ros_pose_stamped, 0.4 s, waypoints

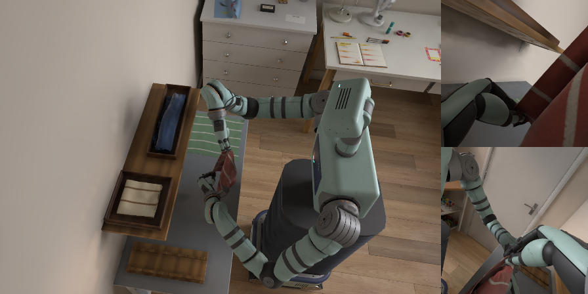R 424 -14 1141, -31 13 -94, -1 99 14, 0, tips 13 39 105, 20 45 106, 4 40 106. L 476 -13 938, -30 -87 -40, -94 33 -1, 0, tips 12 -33 105, 14 -43 105, 3 -42 106. Base. Camera 414 632 2111, 3 -55 -83, -99 -11 4
right_pose: {position: {x: 0.4239, y: -0.0140, z: 1.1410}, orientation: {x: 0.015, y: -0.985, z: -0.066, w: 0.158}}
right_gripper: {position: 0.0000}
right_thumb: {thumb_x: 0.0130, thumb_y: 0.0388, thumb_z: 0.1049}
right_index: {index_x: 0.0203, index_y: 0.0449, index_z: 0.1060}
right_middle: {middle_x: 0.0041, middle_y: 0.0398, middle_z: 0.1060}
left_pose: {position: {x: 0.4759, y: -0.0133, z: 0.9382}, orientation: {x: 0.484, y: -0.683, z: 0.318, w: 0.444}}
left_gripper: {position: 0.0000}
left_thumb: {thumb_x: 0.0119, thumb_y: -0.0334, thumb_z: 0.1053}
left_index: {index_x: 0.0145, index_y: -0.0428, index_z: 0.1055}
left_middle: {middle_x: 0.0032, middle_y: -0.0424, middle_z: 0.1056}
base: {forward: 0.0000, left: 0.0000, turn_left: 0.000}

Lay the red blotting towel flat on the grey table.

right_pose: {position: {x: 0.4231, y: -0.0125, z: 1.1409}, orientation: {x: 0.016, y: -0.986, z: -0.066, w: 0.155}}
right_thumb: {thumb_x: 0.0148, thumb_y: 0.0578, thumb_z: 0.0971}
right_index: {index_x: 0.0163, index_y: 0.0321, index_z: 0.1001}
right_middle: {middle_x: 0.0042, middle_y: 0.0321, middle_z: 0.1019}
left_pose: {position: {x: 0.4760, y: -0.0116, z: 0.9387}, orientation: {x: 0.482, y: -0.689, z: 0.315, w: 0.440}}
left_thumb: {thumb_x: 0.0148, thumb_y: -0.0536, thumb_z: 0.0975}
left_index: {index_x: 0.0161, index_y: -0.0302, index_z: 0.1005}
left_middle: {middle_x: 0.0038, middle_y: -0.0366, middle_z: 0.1022}
base: {forward: -0.0001, left: 0.0002, turn_left: 0.000}
